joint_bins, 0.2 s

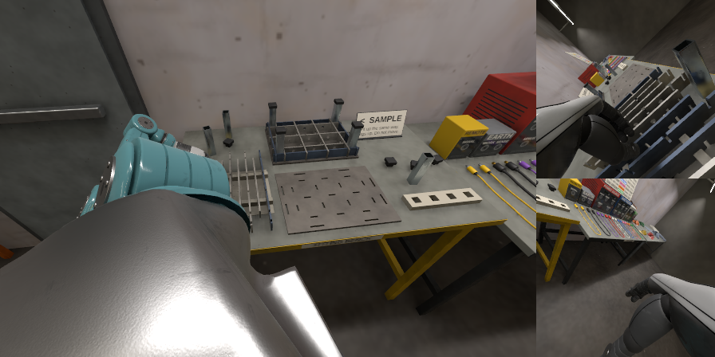R joints 90 74 -90 123 56 -64 57, 462 -315 226, 0 0 -100, 100 0 0, 96, tips 15 -12 123, 21 106 124, 4 106 125. L joints -34 35 80 72 89 -94 -84, 95 654 95, 15 -5 -99, -95 28 -15, 12, tips 16 -33 125, 21 -60 125, 4 -61 126. Torso joints 396. Base. Head 66 44. Camera 74 75 607, 29 66 -70, 91 -41 0

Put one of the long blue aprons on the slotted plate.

128 128 128 128 128 128 128 255 128 128 128 128 128 128 128 128 128 130 128 126 122 127 130 122 32 128 128 128 128 128 128 128 128 128 128 128 128 128 128 128
